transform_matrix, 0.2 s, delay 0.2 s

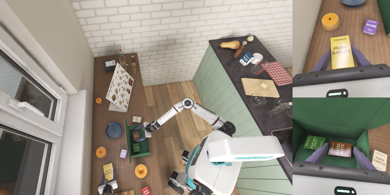R 607 91 39, 47 45 -76, 69 -72 0, 95. L 610 459 34, 53 -39 -76, -60 -80 0, 74. Base. Camera 348 317 1306, 28 -41 -87, -82 -57 0
right matrix: 0.544 0.695 0.470 0.607 0.525 -0.719 0.455 0.091 0.654 0.000 -0.756 0.039; gripper: 0.095
left matrix: 0.606 -0.596 0.527 0.610 -0.453 -0.803 -0.387 0.459 0.654 -0.004 -0.757 0.034; gripper: 0.074
base: 0.000 0.000 0.000

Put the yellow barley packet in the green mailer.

right matrix: 0.559 0.672 0.486 0.596 0.507 -0.740 0.441 0.048 0.656 0.000 -0.754 0.119
left matrix: 0.612 -0.551 0.567 0.586 -0.380 -0.834 -0.400 0.440 0.694 0.030 -0.720 0.131; gripper: 0.070
